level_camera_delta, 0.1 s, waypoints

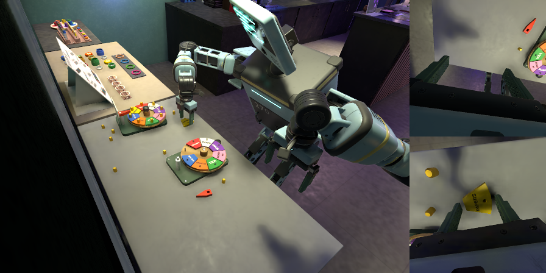R -64 715 963, 0 100 0, 68 0 -73, 67. L 243 475 409, 0 100 0, -58 0 82, 110. Base. Camera 740, 3 65 76, 100 -5 0

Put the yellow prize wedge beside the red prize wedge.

R500507499499501500500 L500500500 B500500500
